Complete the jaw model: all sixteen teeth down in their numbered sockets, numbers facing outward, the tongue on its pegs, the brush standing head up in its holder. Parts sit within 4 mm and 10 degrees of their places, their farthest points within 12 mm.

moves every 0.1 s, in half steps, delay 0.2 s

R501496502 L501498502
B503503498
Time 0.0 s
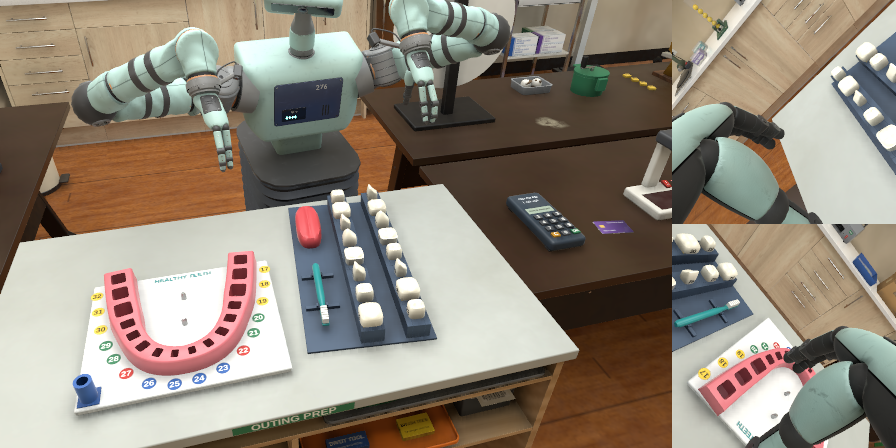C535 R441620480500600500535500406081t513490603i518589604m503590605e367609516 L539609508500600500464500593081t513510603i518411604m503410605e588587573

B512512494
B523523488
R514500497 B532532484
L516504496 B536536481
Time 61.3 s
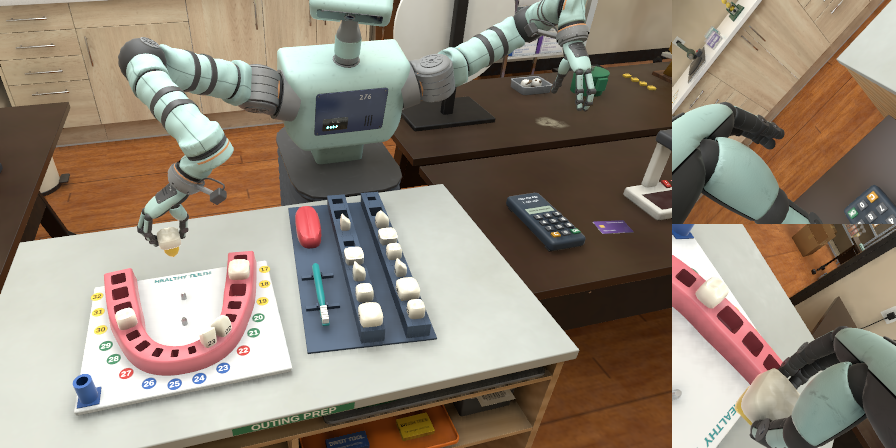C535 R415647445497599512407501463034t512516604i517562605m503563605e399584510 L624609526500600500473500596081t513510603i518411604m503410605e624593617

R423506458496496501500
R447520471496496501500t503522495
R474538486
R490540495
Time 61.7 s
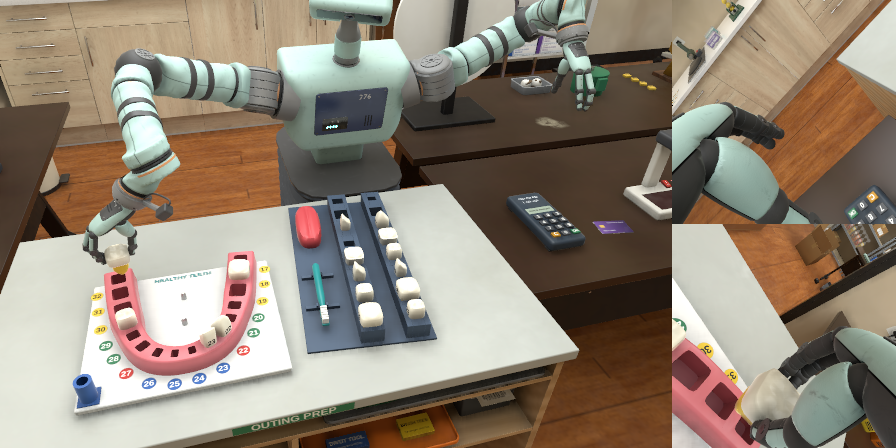C535 R396649434496599512409501459034t512516604i517562605m503563605e396590509 L624609526500600500473500596081t513510603i518411604m503410605e624593617

R497528499
R501514502
R501504504
R499498503
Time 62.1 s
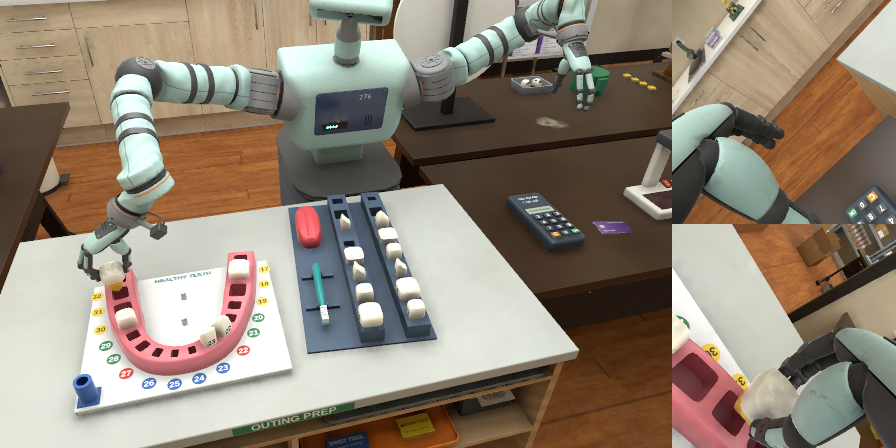C535 R394657432495599511409500459034t512516604i517562605m503563605e397593508 L624609526500600500473500596081t513510603i518411604m503410605e624593617

hold
hold
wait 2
R503496503
hold
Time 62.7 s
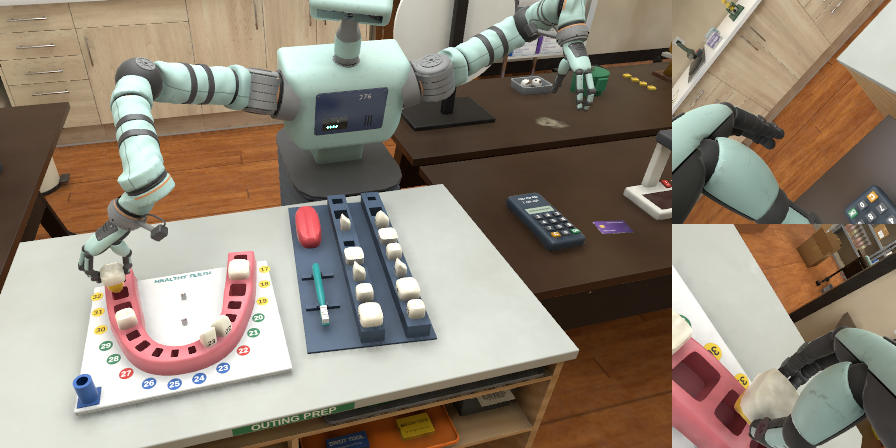C535 R394657432495599511409500458034t512516604i517562605m503563605e396593507 L624609526500600500473500596081t513510603i518411604m503410605e624593617

hold
hold
R501506502502498499500
R501516502
R501520502
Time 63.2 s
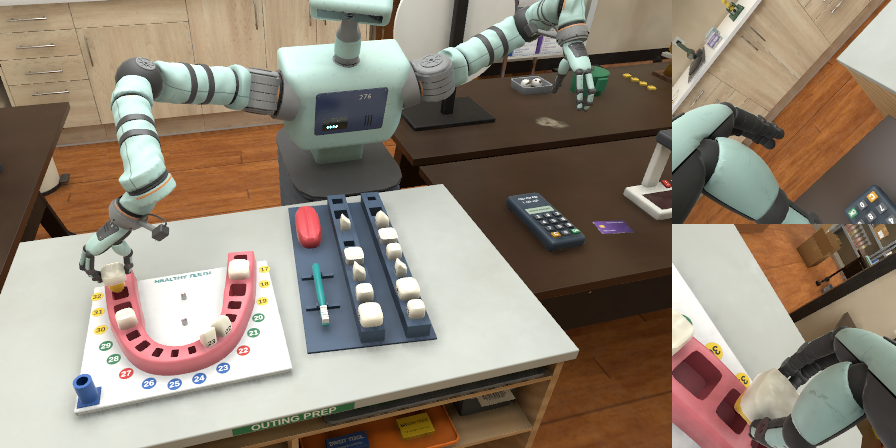C535 R394657432495599511409500458034t512516604i517562605m503563605e397593507 L624609526500600500473500596081t513510603i518411604m503410605e624593617

R501524502t501522494
R499524503499500498500
R499522503
R499520503
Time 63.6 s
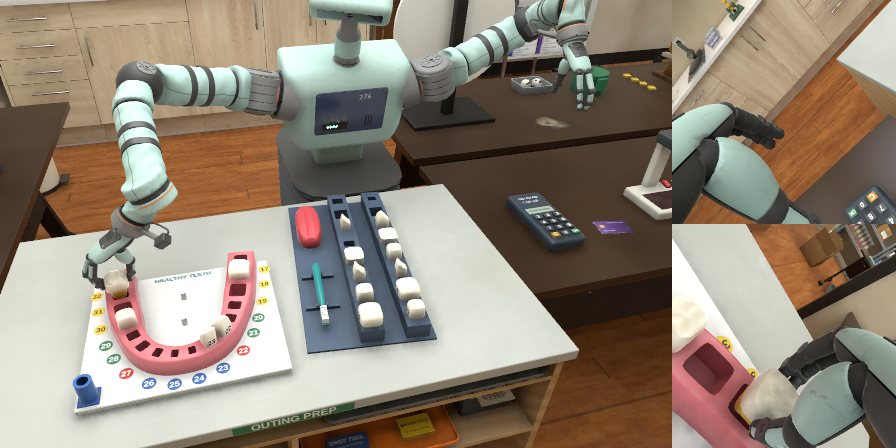C535 R394663432495599512409501458034t512516604i517562605m503563605e397595506 L624609526500600500473500596081t513510603i518411604m503410605e624593617

R499516503
hold
hold
hold
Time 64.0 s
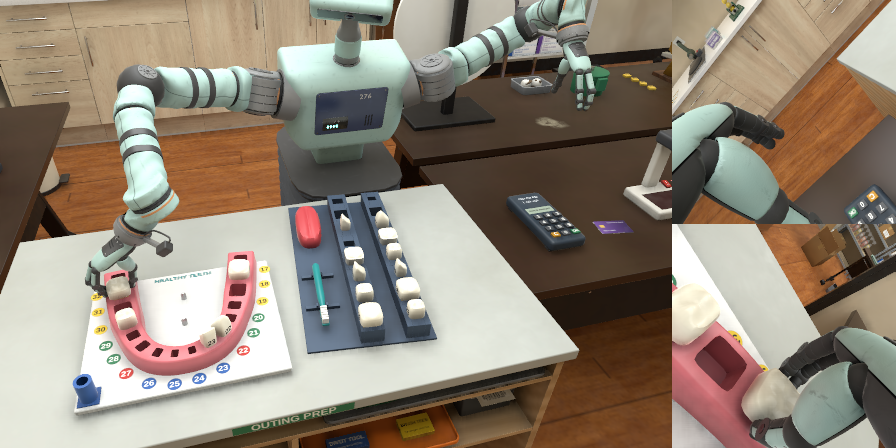C535 R395666432496599511409501458034t512516604i517562605m503563605e397597505 L624609526500600500473500596081t513510603i518411604m503410605e624593617

Rt501511498i500493499m500496499
R499498503t500499500i500499500m500499500
R499496503i500501500m500501500
R499494503500500500500t500499500i500502500m500502500
R499486504t500499500i500502500m500502500
R501474504t500498500i500503500m500503500
R501454504t500493500i500507500m500507500
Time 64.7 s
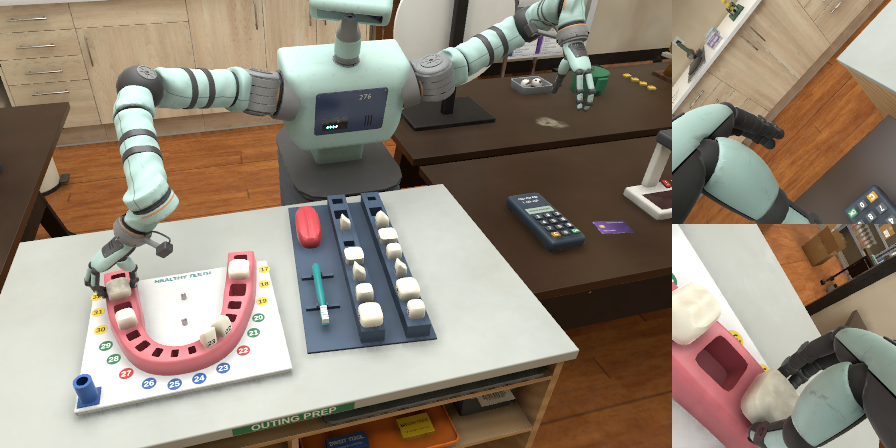C535 R395666432496599512409501458039t512513604i517564605m503565605e397596505 L624609526500600500473500596081t513510603i518411604m503410605e624593617

R504442505t501494500i500506500m500505500
R520454514500502500500m500504500
R541472524t501505500i501497500m500497500
R566486535498504501500m500495500
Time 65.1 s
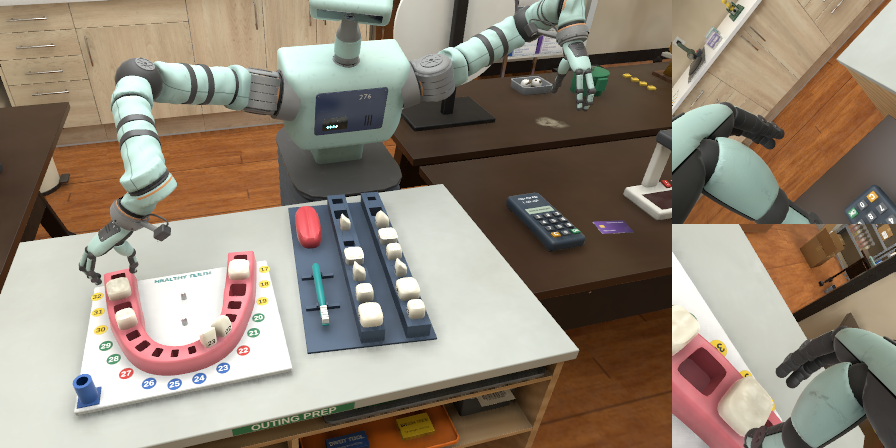C535 R396657433496599511409501458050t512508604i517571606m503570605e396594507 L624608526500600500473500596081t513510603i518411604m503410605e624593617

R588494549497508499500t500506500i500495500
R599498555497508499500t500504500i500495500m500495500
R604498558497508499500i500498500m500499500
R607498559497508499500t500510499i500494499m500497499
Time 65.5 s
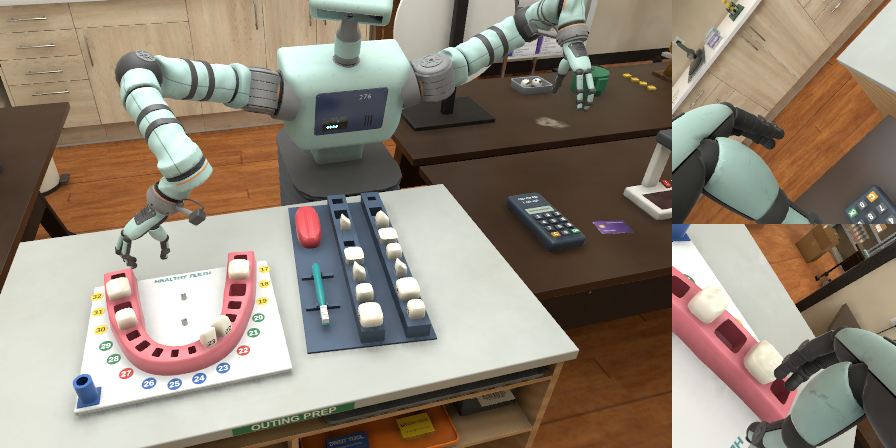C535 R412655441496599509408500461041t513513604i518567606m503566605e397590509 L624609526500600500473500596081t513510603i518411604m503410605e624593617

R607498561499510498500t500501500i500498500m500499500e544478473
R607498561499510496500t500508499i500493499m500496500e553478470
R607496561497508497500t500497500i500501500m500500501e558486466
R607498559497508499500
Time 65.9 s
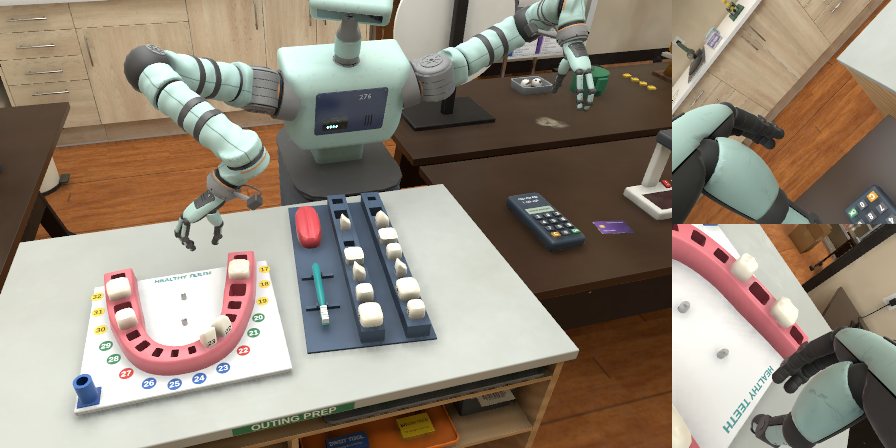C535 R435655454497600507405500467032t513519604i518562605m503563605e403586505 L624609526500600500473500596081t513510603i518411604m503410605e624593617

R605498560499508498500
R606500562499508498500
R607498559499508498500
R607498559499508496500
